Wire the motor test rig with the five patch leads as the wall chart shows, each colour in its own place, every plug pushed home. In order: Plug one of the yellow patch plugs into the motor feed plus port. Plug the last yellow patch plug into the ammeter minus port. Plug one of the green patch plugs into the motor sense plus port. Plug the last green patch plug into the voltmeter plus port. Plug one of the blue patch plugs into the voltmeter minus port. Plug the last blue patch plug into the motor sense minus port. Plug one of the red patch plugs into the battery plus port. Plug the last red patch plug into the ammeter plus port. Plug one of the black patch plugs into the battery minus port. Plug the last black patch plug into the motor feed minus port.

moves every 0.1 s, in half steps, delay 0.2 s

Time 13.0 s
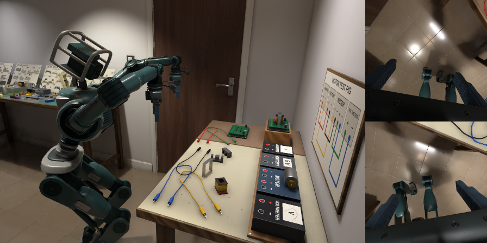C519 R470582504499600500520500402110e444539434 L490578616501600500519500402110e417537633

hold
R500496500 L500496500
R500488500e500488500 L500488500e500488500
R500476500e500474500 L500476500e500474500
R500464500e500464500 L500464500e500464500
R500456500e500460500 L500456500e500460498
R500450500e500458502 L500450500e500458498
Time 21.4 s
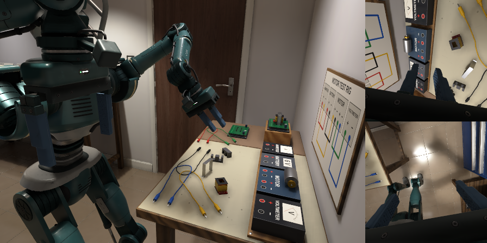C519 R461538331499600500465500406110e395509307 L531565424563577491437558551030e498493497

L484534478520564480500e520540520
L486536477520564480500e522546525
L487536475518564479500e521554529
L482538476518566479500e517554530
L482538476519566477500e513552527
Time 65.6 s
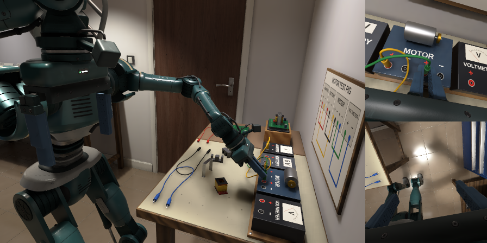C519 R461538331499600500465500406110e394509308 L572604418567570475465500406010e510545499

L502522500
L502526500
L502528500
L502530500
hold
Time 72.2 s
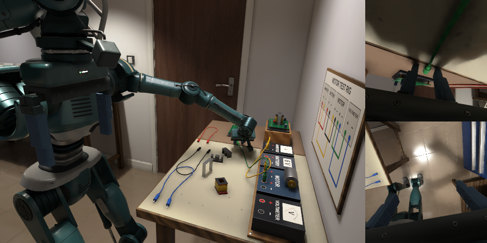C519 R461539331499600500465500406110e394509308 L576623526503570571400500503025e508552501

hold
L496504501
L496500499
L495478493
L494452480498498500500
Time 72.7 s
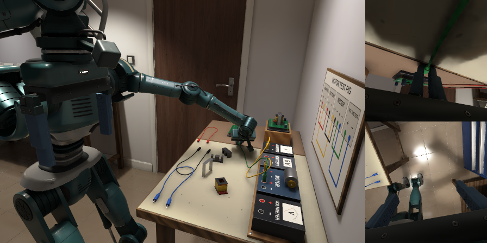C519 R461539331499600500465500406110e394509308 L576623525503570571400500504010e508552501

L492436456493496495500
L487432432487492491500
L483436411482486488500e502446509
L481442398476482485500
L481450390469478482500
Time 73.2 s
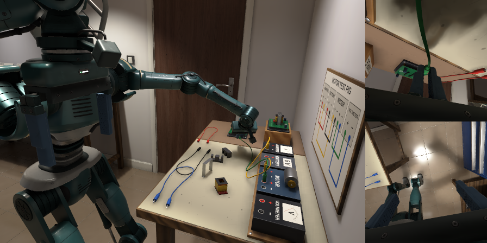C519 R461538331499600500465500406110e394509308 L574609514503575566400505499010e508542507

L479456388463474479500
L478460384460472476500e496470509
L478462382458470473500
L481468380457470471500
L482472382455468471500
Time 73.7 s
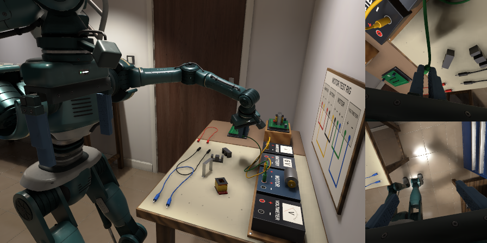C519 R461539331499600500465500406110e394509307 L568596483509591541406521473010e508531509

L482476382454468473500
L484478383454470473500e500498500
L485482381455470471500e501494494
L485482377455470471500
L487484377457470471500
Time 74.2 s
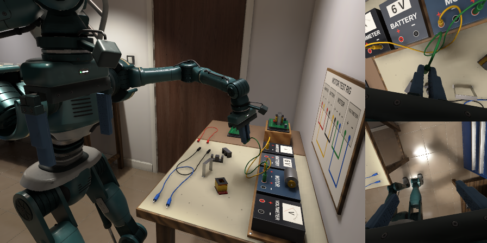C519 R461538331499600500465500406110e394509308 L564588451528596506426526438010e507530511

L489488378458472473500
L490494376462474476500
L494498376466476477500e512518429
Re500500500 L497506379469478480500e508520418
L502518386473482482500e505526411
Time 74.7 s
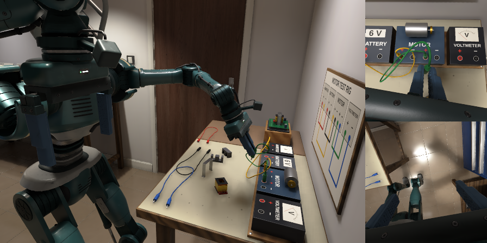C519 R461538331499600500465500406110e394509308 L561585417553583482451513414010e510532501

L506538409480488486500
L508554436488492489500
L509556467493494495500
L506550491496496497500
L504530501
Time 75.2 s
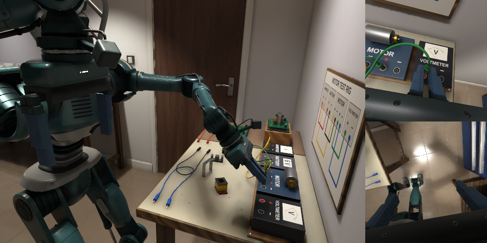C519 R461538331499600500465500406110e394509308 L561594392565571475464501407010e511540480

L502512502
hold
hold
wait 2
L502498502
hold
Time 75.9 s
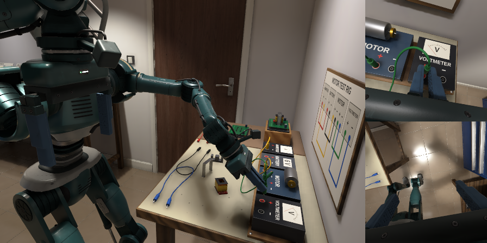C519 R461539331499600500465500406110e394509308 L562599392566571475465500406010e510545478

hold
hold
L498512500
L496524501
L496522501498500500500
L498514500
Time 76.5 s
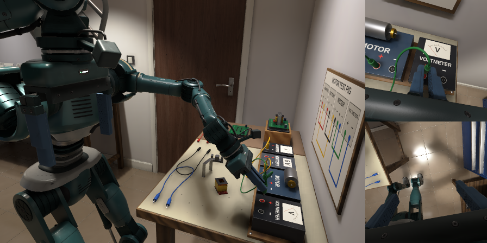C519 R461539331499600500465500406110e394509308 L562600392566571475465500406010e510545478

L500508500
L500508500
L500508500
L500510500e499498496
hold
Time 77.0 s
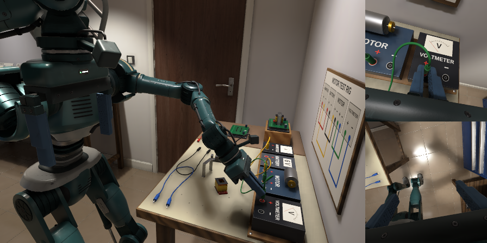C519 R461538331499600500465500406110e394509308 L562604392566570475465499406010e510548478

hold
hold
hold
L502514500
L502522500
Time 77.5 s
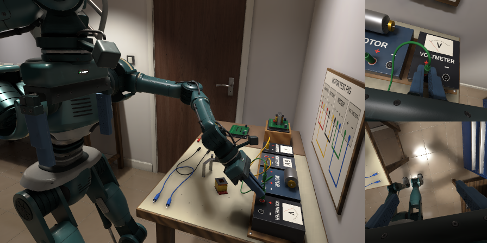C519 R461539331499600500465500406110e394509308 L562604392567570475465500406010e510547477

L502526500
L500528500
L500528500
L500526500
L500514500
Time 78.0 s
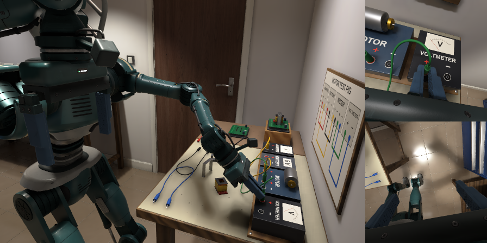C519 R461538332499600500465500406110e394509308 L562607392568569474465499406010e509549477

L500508500
L500506500
hold
hold
L500502500
L502498500
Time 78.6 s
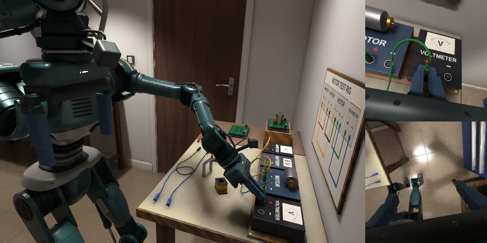C519 R461538331499600500465500406110e394509308 L562607392567570475465499406010e509549477

L502496500
L502496500502500500512
hold
hold
L498500498
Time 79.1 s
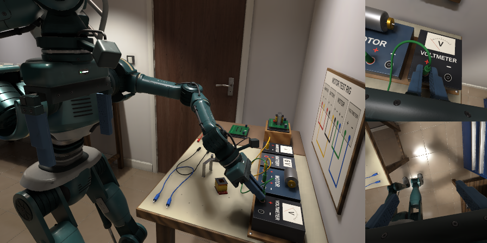C519 R461538331499600500465500406110e394509308 L562606392566571475465500406019e510548477

hold
L500500500
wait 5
L498500500
hold
hold
hold
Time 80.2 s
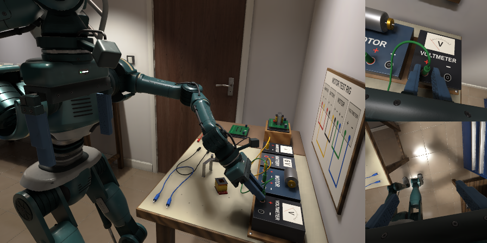C519 R461539331499600500465500406110e394509308 L562606392566571475465500406022e510548477

L478478508
L454454515498498502500e508468532
L434440524491488513500
L421440527487478526508
L417450527481468537500
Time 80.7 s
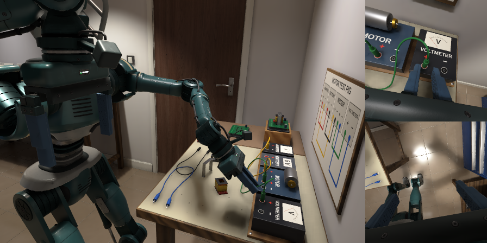C519 R461539331499600500465500406110e394509308 L555600394566571475466498406022e510545480

L420468525477460546500e501494525
L426482522474458548500e500504522
L431490519474458548500e499512528
L435498518474458550500
L440500517474458548500
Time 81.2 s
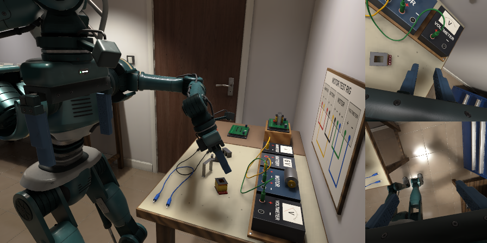C519 R461538331499600500465500406110e394509308 L534590401544587476504471404030e511542489

L442504515476458548500
L444508515476458548500
L446510516474458548500
L446512518472460548500
L446516518474460548500e478534559
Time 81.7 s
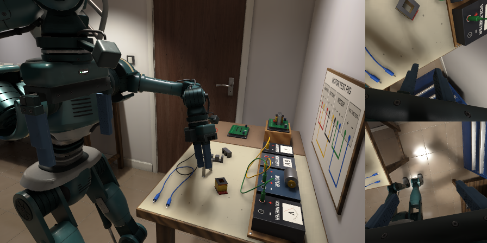C519 R461539331499600500465500406110e394509308 L518591405514593465554463425030e509549498

L444522517475460546500
L442528517475460546500
L441534519475460546500
L445544520478464540500
L451550519481472533500
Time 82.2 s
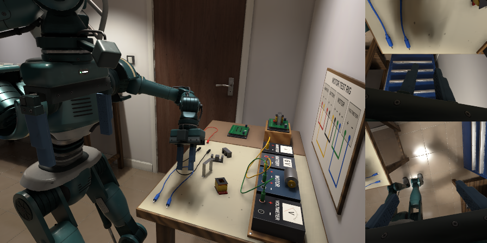C519 R461539331499600500465500406110e394509307 L502596410492582443590481461030e502560514

L467550512487482524500
L480544506493490513500
L491526502497494506500
L498510502500498502500
hold
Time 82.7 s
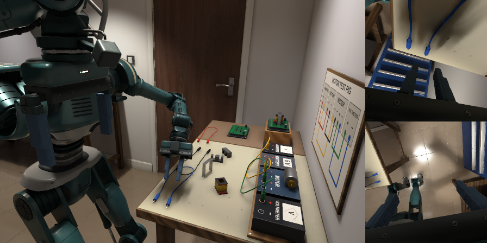C519 R461539331499600500465500406110e394509307 L493609413487571431598500481030e492569526

hold
L498512487
L495528473
L492540466
L494544468e504522468
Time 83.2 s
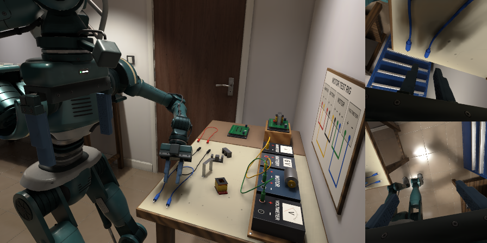C519 R461538332499600500465500406110e394509308 L492611411487571431598500482030e491570525

L496540477
L497536485
L497528493
L498518498
L500508500
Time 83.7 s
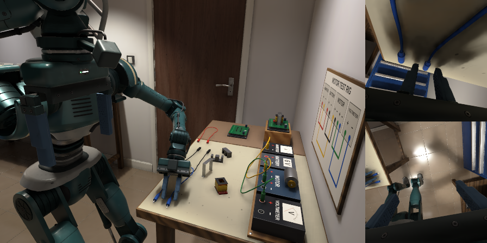C519 R461539331499600500465500406110e394509308 L491622405487571431598500481030e492577518

hold
hold
L500506500500500500470
hold
hold
hold
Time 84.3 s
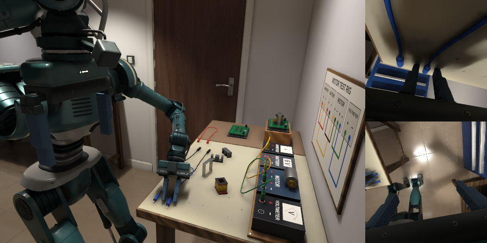C519 R461538332499600500465500406110e394509308 L491623405487570430598499481022e491578518

hold
hold
L499488504
L498458512
L495422526500504500500
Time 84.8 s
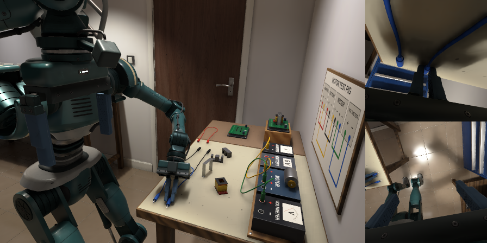C519 R461539331499600500465500406110e394509308 L491623405487571430598500481010e491578518

L491400545498510500500
L488388561494518499500
L488382571491528496500
L491382578487536493500
L494384580483540493500
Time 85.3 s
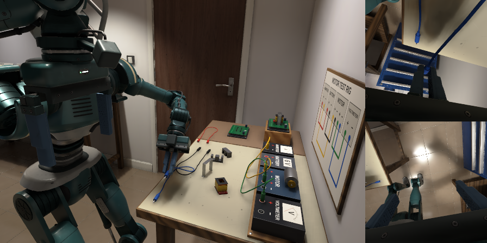C519 R461539331499600500465500406110e394509308 L489599416482569430596498472010e492567528

L498384583481542492500
L501384586479544492500
L506384585476544489500
L510386584474542487500
L512384582474538485500
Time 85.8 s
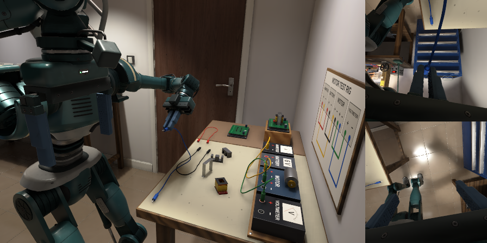C519 R461539331499600500465500406110e394509308 L488567439461560430579482441010e483550545

L515380578475534481500
L513376568474532477500
L508370553473528472500e514480493
L497368526474524466500
L485368491475520460500
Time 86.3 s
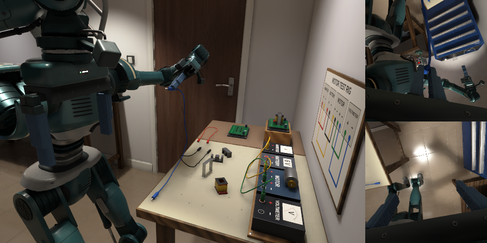C519 R461538331499600500465500406110e394509308 L491535460450553432551454427010e478542551

L474378456476516457500
L466392426477510453500
L464410403478508447500
L465428385479506443500e555430407
L476448373479504441500
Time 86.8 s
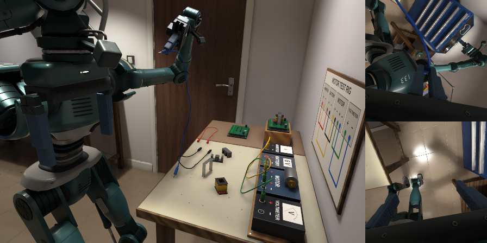C519 R461539331499600500465500406110e394509307 L485503450462557427514426434010e494535536

L492468366481502439500
L520498369486500438500
L552534382490498439500
L578562405493496442500
L594582429497496444500
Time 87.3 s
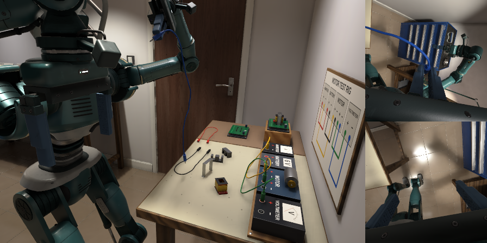C519 R461539331499600500465500406110e394509308 L484495416493560420468423445010e506518510

L600592446504496448500e509542498
L604598459510496451500e505540505
L606600468513494456500
L607602476516492462500
L604604480520490469500
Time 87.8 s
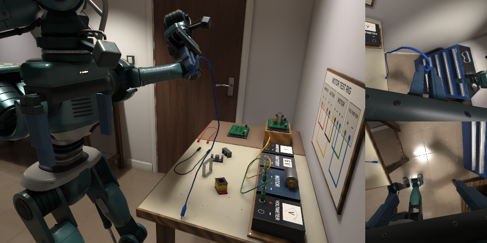C519 R461539331499600500465500406110e394509308 L510518399525558422437449442010e509526504

L603608484523488474500
L599612485524488480500
L595614484525486485500e506524469
L587618480525484489500
L578620475524484492500
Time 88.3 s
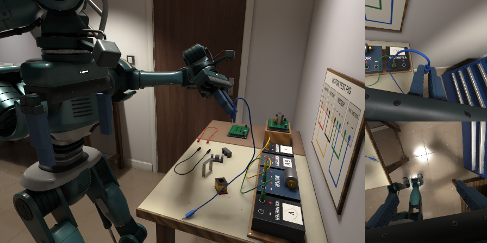C519 R461539331499600500465500406110e394509308 L537545394546563438434478428010e510535500

L566626466521484496500
L551630459517486497500e496540426
L534628460513488496500
L521620467509492496500
L511604478505496497500
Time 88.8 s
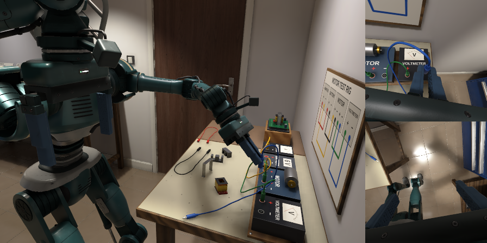C519 R461538331499600500465500406110e394509308 L555578385557570458444496417010e511544484

L506584489502500498500
L500558498
L500526502
L500506500
hold
